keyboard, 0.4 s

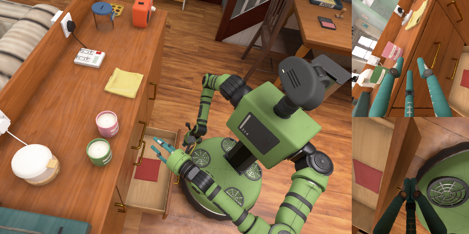R 227 1265 611, -24 97 3, 67 14 73, 2. L 29 756 365, -69 21 70, 71 41 57, 34. Camera 1383, 11 83 54, 99 -13 0

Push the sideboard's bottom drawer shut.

R> a2 f14 j1 x2
